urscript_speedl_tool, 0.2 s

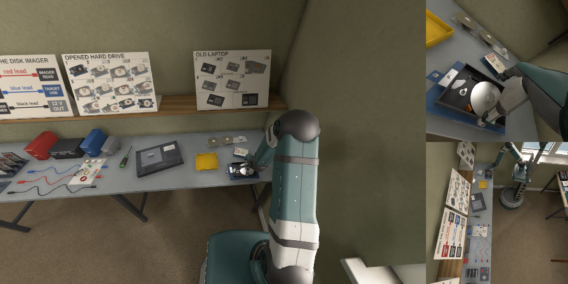R 218 770 522, 0 100 5, 12 -5 99, 96, tips 15 -13 122, 21 104 125, 5 108 124. Base. Head 4 46. Camera 822, 0 72 69, 100 0 0

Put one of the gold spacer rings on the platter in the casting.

speedl(in_tool([0.000, 0.000, -0.002, 0.00, 0.00, 0.00]), a=5)
rq_move(0)
set_thumb([0.000, 0.000, 0.000])
set_index([0.000, 0.000, 0.000])
set_middle([0.000, 0.000, 0.000])
set_base([0.000, 0.000, 0.00])
set_head([0.00, 0.00])
